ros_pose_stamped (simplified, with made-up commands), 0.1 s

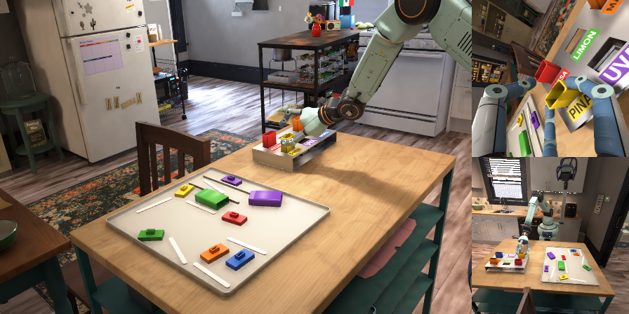R 694 -165 109, 85 4 -52, -52 -1 -85, 54, tips 0 -34 147, 31 17 147, -32 17 147. Base. Camera -38 828 574, 64 -65 -40, -73 -68 -6
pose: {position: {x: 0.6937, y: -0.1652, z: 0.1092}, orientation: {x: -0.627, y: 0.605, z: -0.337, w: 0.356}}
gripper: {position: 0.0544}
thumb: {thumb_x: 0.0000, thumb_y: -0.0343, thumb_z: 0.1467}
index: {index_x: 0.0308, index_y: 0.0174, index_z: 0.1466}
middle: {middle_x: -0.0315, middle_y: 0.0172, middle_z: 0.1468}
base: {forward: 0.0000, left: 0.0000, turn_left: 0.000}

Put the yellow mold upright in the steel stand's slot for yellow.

pose: {position: {x: 0.6949, y: -0.1652, z: 0.1024}, orientation: {x: -0.627, y: 0.608, z: -0.335, w: 0.352}}
gripper: {position: 0.0395}
thumb: {thumb_x: 0.0000, thumb_y: -0.0374, thumb_z: 0.1467}
index: {index_x: 0.0153, index_y: 0.0169, index_z: 0.1421}
middle: {middle_x: -0.0141, middle_y: 0.0158, middle_z: 0.1413}
base: {forward: -0.0001, left: 0.0001, turn_left: 0.000}
